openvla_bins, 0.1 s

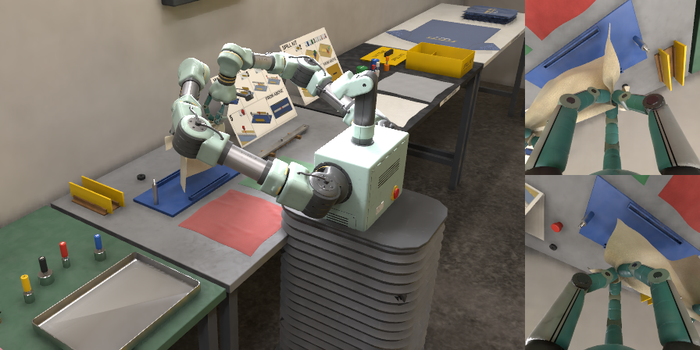R -158 -195 1986, -25 76 60, -56 39 -73, 6, tips 0 2 144, 12 10 144, -11 11 144. L -263 -122 1851, -25 76 60, -56 39 -73, 3, tips 0 8 144, 9 -6 143, -8 -6 142. Base. Camera 1822, 0 -88 -48

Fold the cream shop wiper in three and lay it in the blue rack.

128 128 128 128 128 128 22 128 128 128 128 128 128 128 128 128 128 128 128 128 128 128 13 128 128 128 128 128 128 128 128 128 128 128 128
